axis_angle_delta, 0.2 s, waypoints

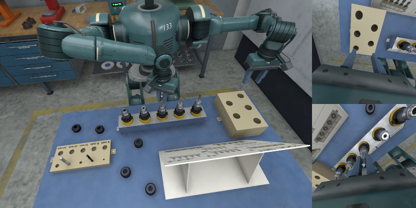R 325 6 192, 0 0 -100, -50 -86 0, 13. L 316 397 237, 0 0 -100, -8 -100 0, 46. Base. Camera 760 -64 690, -64 6 -77, 13 99 -3

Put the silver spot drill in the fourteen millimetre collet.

right position: 0.0 0.0 -0.5; rotation: 0.78 -0.50 -0.38 0.1; gripper: 0.0
left position: 0.0 0.0 0.0
base: 0.0 0.0 0.0
